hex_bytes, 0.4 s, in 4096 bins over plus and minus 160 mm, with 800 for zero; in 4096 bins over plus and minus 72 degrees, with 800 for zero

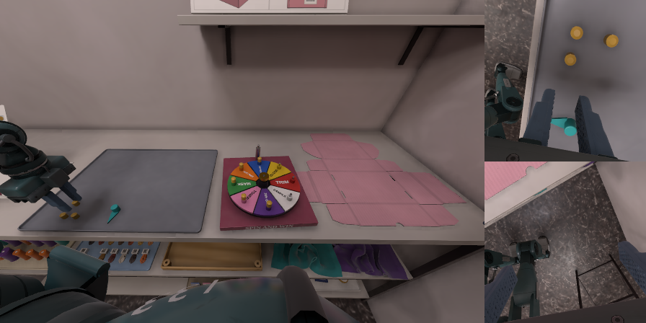R 471 247 118, 0 100 0, 96 0 -27, 110. L -469 368 266, 1 100 0, 3 0 100, 24. Base. Head 16 40. Camera 1298, 0 64 77, 100 0 0

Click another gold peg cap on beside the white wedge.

80080080080080080000094C7F68F1800800800C84800800800800800
